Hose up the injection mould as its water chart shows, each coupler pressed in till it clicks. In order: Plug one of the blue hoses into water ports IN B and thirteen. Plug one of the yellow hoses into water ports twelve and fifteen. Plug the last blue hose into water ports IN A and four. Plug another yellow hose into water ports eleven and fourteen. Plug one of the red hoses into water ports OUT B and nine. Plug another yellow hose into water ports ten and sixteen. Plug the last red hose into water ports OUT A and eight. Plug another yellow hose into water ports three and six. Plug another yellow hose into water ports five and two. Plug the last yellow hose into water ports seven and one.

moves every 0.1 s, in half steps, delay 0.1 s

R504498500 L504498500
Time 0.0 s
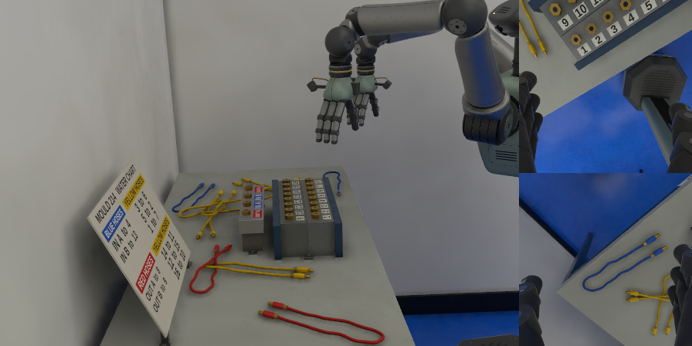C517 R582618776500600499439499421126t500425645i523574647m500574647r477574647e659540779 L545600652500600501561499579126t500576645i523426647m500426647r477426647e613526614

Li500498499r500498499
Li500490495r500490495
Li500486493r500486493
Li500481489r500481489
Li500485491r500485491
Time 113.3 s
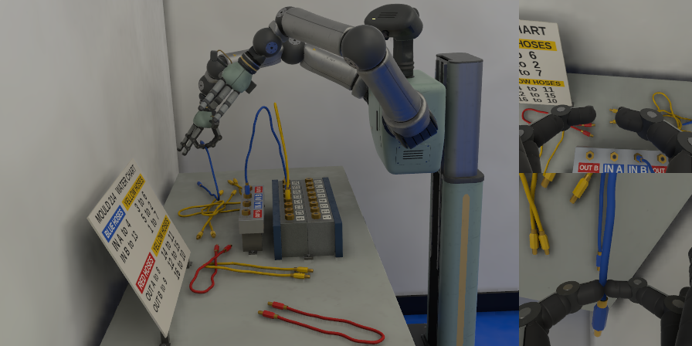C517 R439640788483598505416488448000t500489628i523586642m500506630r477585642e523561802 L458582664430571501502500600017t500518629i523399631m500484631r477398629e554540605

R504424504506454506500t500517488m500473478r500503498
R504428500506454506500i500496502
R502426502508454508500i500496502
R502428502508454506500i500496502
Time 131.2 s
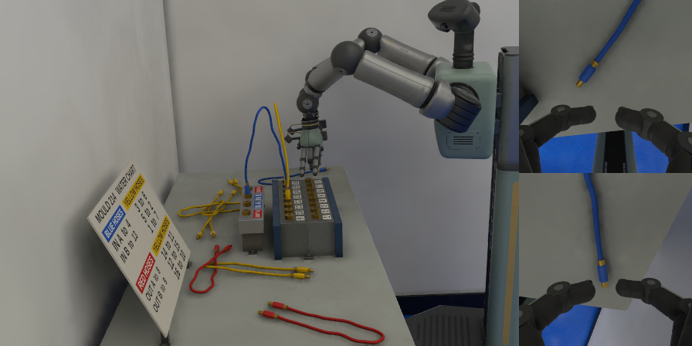C517 R541666825507599508467495594018t500481629i523600632m500517630r477602629e599562845 L537661767508599491532506595017t500518629i523399631m500484631r477397629e559559709

R506556498
R504546498
R504540498
R504536498
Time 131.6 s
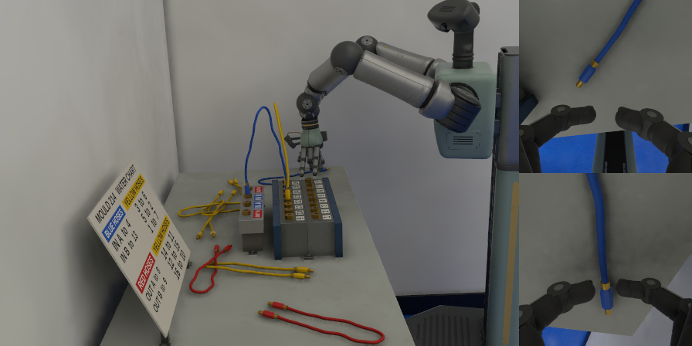C517 R541678825508599508465495594018t500481629i523600632m500517630r477602629e595569845 L537661767508599491532506595017t500518629i523399631m500484631r477397629e559559708

R502520500
hold
R502508502t500501502i500503497m500497501
Rt500503502m500496501
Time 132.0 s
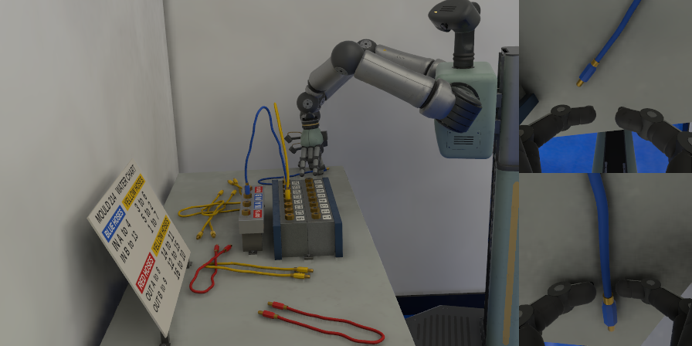C517 R542682824508599508465495594017t500482627i523600632m500517630r477602629e594572845 L537661767508599491532506595017t500518629i523399631m500484631r477397629e559559709

Rm500496501
Ri500503497m500496501
Rt500502502m500496501
Rt500502502m500496501
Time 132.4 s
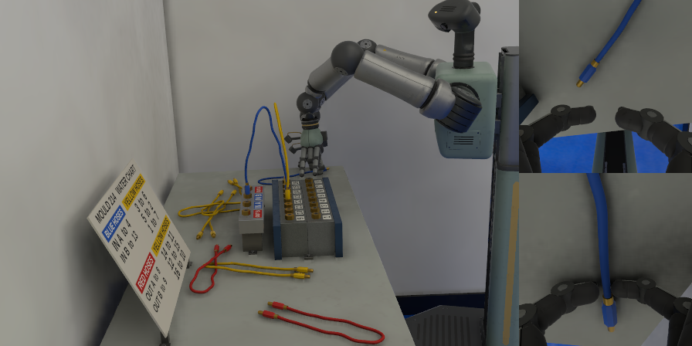C517 R541682824508599508465495594009t500485627i523599632m500512630r477602629e594572845 L537661767508599491532506595017t500518629i523399631m500484631r477397629e559559709

Rt500502502m500496501
Rt500502502m500496501
Rt500503501m500495500
Rt500503501m500495500
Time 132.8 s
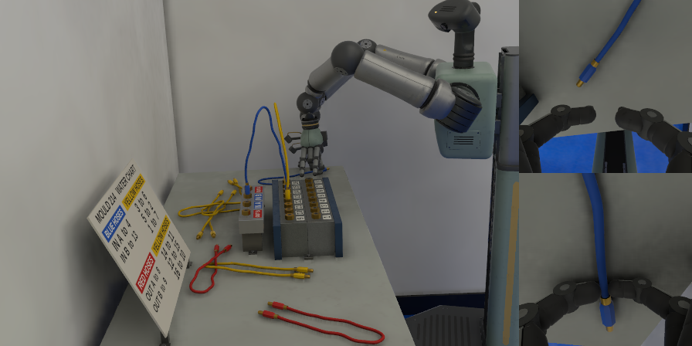C517 R541682824508599508465495594005t500487628i523599632m500509630r477602629e594572845 L537661767508599491532506595017t500518629i523399631m500484631r477397629e559559709

Rt500500501i500503497m500497499
Rt500502499i500501499m500494497r500496503
Rt500504498i500498502m500491495r500494505
Ri500495504r500494505
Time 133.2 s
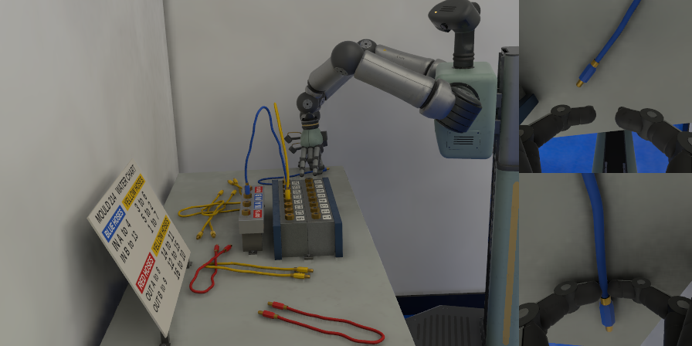C517 R541682824508599508465495594004t500488627i523598633m500509630r477601630e594572845 L537661767508599491532506595017t500518629i523399631m500484631r477397629e559559709

Ri500494505r500494505
Ri500492506r500494505
Rr500493505
Ri500492505r500493504
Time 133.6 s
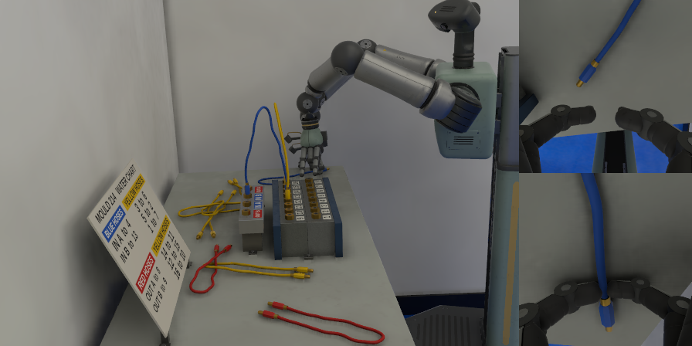C517 R541682824507599508466495594003t500488627i523597634m500508629r477594636e594572845 L537661767508599491532506595017t500518629i523399631m500484631r477397629e559559709

Rr500495503
Rr500494503
R504508498498498498500r500493504
R504500498t500507497i500496503m500487493r500496502
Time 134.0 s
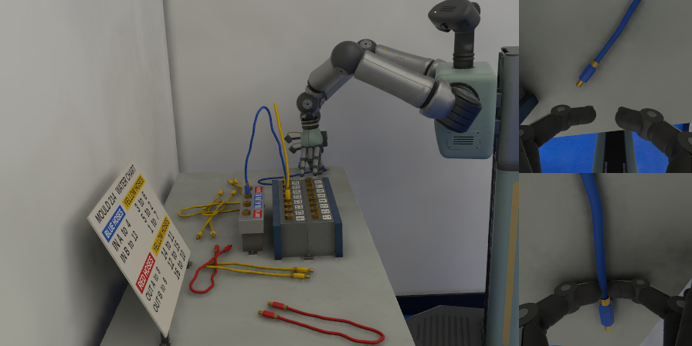C517 R541682825507599509466494594003t500488627i523594636m500508630r477587641e594572845 L537661767508599491532506595017t500518629i523399631m500484631r477397629e559559709

R506486498t500512494i500497502m500479486
R506468496t500516490i500497502m500475480r500497502
R504456498t500516490i500498501m500475480r500496502
R502456498t500514492i500501500m500478484r500496502
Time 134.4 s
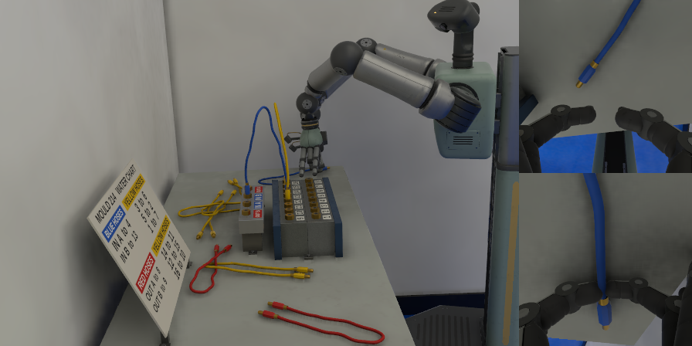C517 R542679825507599509465494593000t500489627i523588640m500507629r477583643e595570846 L536662767508599491532506595017t500518629i523399631m500484631r477397629e559559709

R502460500t500510495i500501500m500482489r500496502
R500468500t500507497m500487493r500495502
Rr500497501
R502494498t500508496
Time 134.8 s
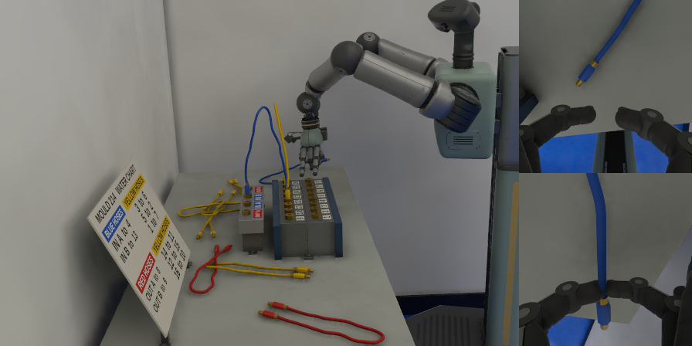C517 R542671825508599508465495593001t500489628i523587641m500507630r477578645e597565846 L537661767508599491532506595017t500518629i523399631m500484631r477397629e559559708

Ri500502499
Rm500486491
Rr500501500
hold
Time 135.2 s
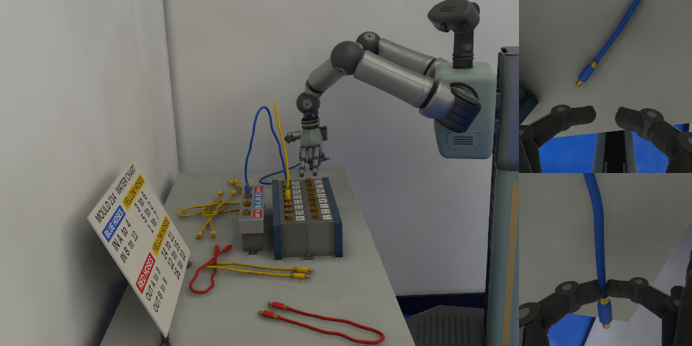C517 R542670824508599508465495593001t500488628i523587641m500507631r477576646e597565846 L537661767508599491532506595017t500518629i523399631m500484631r477397629e559559709

R500498500i500501499
R498494500494502506500
R498490500490504510500
R498488502488506512500i500497501
